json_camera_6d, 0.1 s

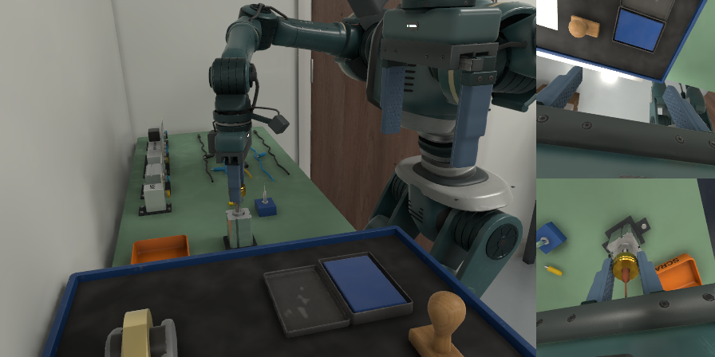R -58 23 782, 2 93 37, -9 37 -92, 31. L 158 -43 429, 3 93 37, -28 -35 90, 110. Base. Camera 424, -3 -93 -37
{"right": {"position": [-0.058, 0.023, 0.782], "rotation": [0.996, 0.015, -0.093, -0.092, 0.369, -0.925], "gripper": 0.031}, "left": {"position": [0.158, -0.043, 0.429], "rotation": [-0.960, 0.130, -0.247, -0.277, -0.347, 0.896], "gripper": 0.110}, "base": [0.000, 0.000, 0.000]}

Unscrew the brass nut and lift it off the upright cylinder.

{"right": {"position": [-0.058, 0.023, 0.782], "rotation": [0.915, -0.169, 0.366, 0.402, 0.332, -0.853], "gripper": 0.000}, "left": {"position": [0.158, -0.043, 0.428], "rotation": [-0.960, 0.130, -0.247, -0.277, -0.347, 0.896], "gripper": 0.110}, "base": [0.000, 0.000, 0.000]}
